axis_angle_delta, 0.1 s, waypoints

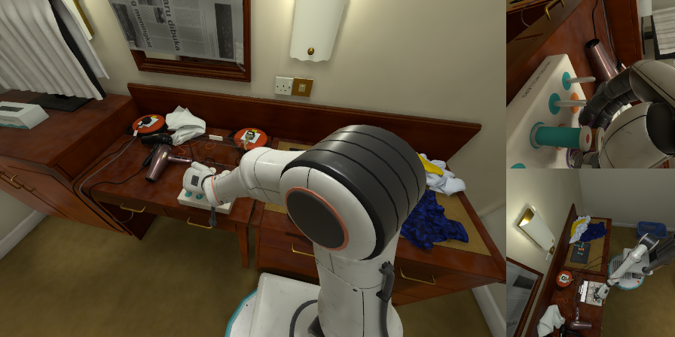R 467 477 91, 64 2 -77, 3 100 5, 36, tips 21 38 177, 34 95 178, 9 96 178, -14 59 85, -31 57 78. Base. Head 13 48. Camera 18 175 747, 65 15 -74, 22 -98 0

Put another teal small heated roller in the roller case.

position: 0.0 0.0 0.0; rotation: -0.37 -0.93 -0.01 0.6; gripper: 3.7; thumb: 0.0 -0.1 0.0; index: 0.0 0.0 0.0; ring: 0.0 -0.1 0.6; little: 0.1 -0.1 0.2
base: 0.0 0.1 0.0
